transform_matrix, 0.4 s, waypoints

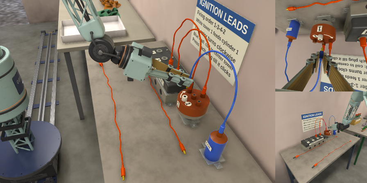R 893 -535 216, 88 -27 -39, 29 96 1, 14. Camera 538 -1132 712, 20 74 -64, 97 -26 0
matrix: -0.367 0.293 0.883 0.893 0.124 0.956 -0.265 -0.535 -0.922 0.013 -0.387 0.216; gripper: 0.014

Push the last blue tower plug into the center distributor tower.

matrix: -0.328 0.267 0.906 0.923 0.090 0.964 -0.252 -0.547 -0.940 -0.001 -0.340 0.199; gripper: 0.000
